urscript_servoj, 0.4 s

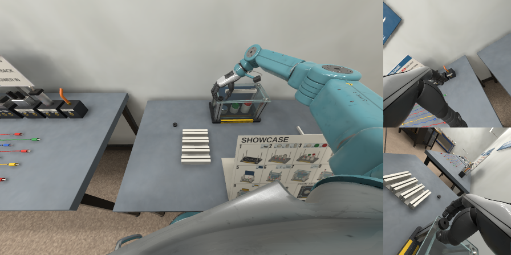R joints 84 47 -85 49 123 -71 -77, 577 -353 964, 0 0 -100, 33 94 0, 36, tips 15 22 124, 24 72 125, 7 72 125. L joints 67 70 -18 118 77 -105 34, 423 377 1213, 0 0 -100, -100 0 0, 96, tips 15 12 123, 21 -106 124, 4 -106 125. Torso joints 342. Base. Head -20 52. Camera 127 -26 1391, 58 -21 -79, -34 -94 0
servoj([1.4691, 0.8131, -1.4816, 0.8543, 2.1411, -1.2387, -1.3424]) # right
rq_move(161) # right
set_thumb([0.015, 0.022, 0.124]) # right
set_index([0.024, 0.072, 0.125]) # right
set_middle([0.007, 0.072, 0.125]) # right
servoj([1.1680, 1.2240, -0.3184, 2.0666, 1.3489, -1.8275, 0.5951]) # left
rq_move(0) # left
set_thumb([0.015, 0.012, 0.123]) # left
set_index([0.021, -0.106, 0.124]) # left
set_middle([0.004, -0.106, 0.125]) # left
set_torso([0.342])
set_base([0.000, 0.000, 0.0000])
set_head([-0.3468, 0.9064])

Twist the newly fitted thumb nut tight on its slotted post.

servoj([1.4706, 0.8138, -1.4833, 0.8566, 2.1395, -1.2370, -1.3397]) # right
rq_move(189) # right
set_thumb([0.015, 0.027, 0.124]) # right
set_index([0.024, 0.067, 0.125]) # right
set_middle([0.007, 0.067, 0.125]) # right
